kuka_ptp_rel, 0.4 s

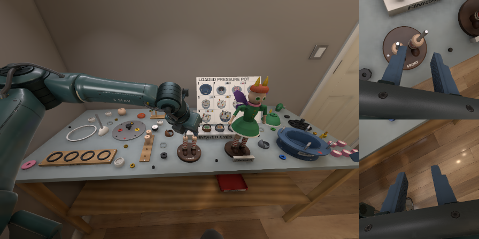R joints 120 82 -101 108 -88 89 25, 435 -422 940, 31 1 -95, 1 -100 -1, 35. L joints 111 36 -103 115 -102 64 65, 488 60 906, 48 -23 -85, -34 -94 6, 36. Torso joints 251. Base. Camera 116 19 1200, 82 19 -54, 22 -97 0

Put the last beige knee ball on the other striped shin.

R: PTP_REL {A1 -0.01, A2 0.08, A3 0.00, A4 0.00, A5 0.00, A6 -0.03, A7 -0.07}
L: PTP_REL {A1 1.13, A2 -0.91, A3 0.02, A4 0.42, A5 0.17, A6 1.89, A7 0.31}
L: GRIP(37.1)
